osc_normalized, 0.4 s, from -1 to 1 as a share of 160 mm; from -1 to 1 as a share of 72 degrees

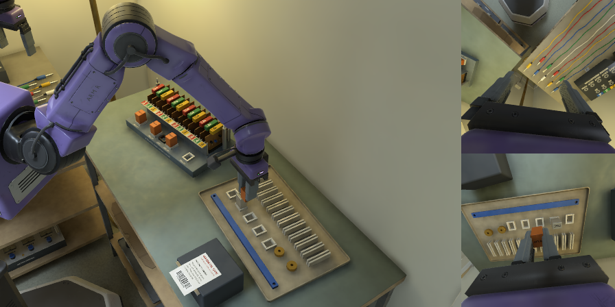R 309 -578 127, 0 0 -100, 57 82 0, 21. L 443 217 266, 0 0 -100, 0 100 0, 94. Base. Camera -435 -858 1018, 66 29 -69, 40 -91 0

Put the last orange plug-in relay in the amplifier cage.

[0.285, 0.510, 0.035, 0.001, -0.004, 0.073, 0.82, 0.000, 0.000, 0.000, 0.000, 0.000, 0.000, -1.00, 0.000, 0.000, 0.000]
